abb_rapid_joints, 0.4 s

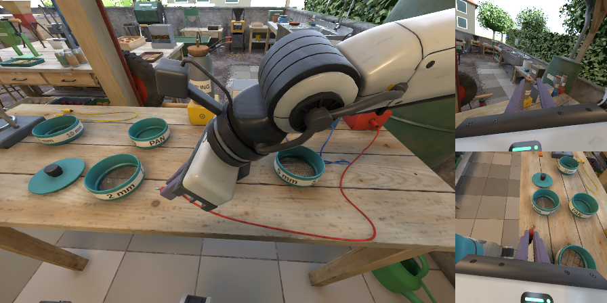R joints 122 20 -99 122 -75 39 18, 303 129 966, 6 64 -77, 100 -9 0, 11. L joints 169 102 -114 105 123 -66 -173, 425 394 1247, 80 -59 -10, -51 -76 41, 30. Torso joints 245. Base. Camera 151 9 1217, 71 8 -70, 11 -99 0
T_ROB_R: MoveAbsJ [121.6,20.2,-98.6,122.3,-75.1,38.9,18.4], vmax, fine, tool0;
T_ROB_R: g_MoveTo 11.5;
T_ROB_L: MoveAbsJ [169.3,101.6,-113.8,104.9,123.2,-65.9,-172.7], vmax, fine, tool0;
T_ROB_L: g_MoveTo 30.3;
Set_torso [244.5];
Set_base [0.0,0.0,0.0];

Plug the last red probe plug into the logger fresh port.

T_ROB_R: MoveAbsJ [130.3,25.0,-98.1,120.3,-73.1,45.2,31.0], vmax, fine, tool0;
T_ROB_R: g_MoveTo 0.5;
T_ROB_L: MoveAbsJ [169.2,101.5,-113.8,104.9,123.2,-65.9,-172.7], vmax, fine, tool0;
